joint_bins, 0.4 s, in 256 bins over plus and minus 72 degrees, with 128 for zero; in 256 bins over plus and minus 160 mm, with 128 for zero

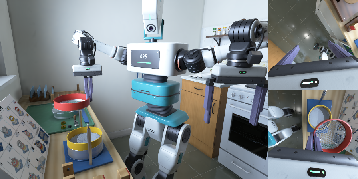R joints 115 29 -107 104 -70 81 5, 425 -105 246, 0 -1 -100, 91 -42 0, 3. L joints 42 117 -36 122 112 -87 54, 271 470 274, 0 0 -100, 64 -77 0, 128. Torso joints 367. Base. Camera 812 584 484, -69 -68 -24, -70 71 1

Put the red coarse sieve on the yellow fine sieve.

119 110 126 123 121 118 133 1 128 128 128 128 128 128 128 255 128 128 128 128
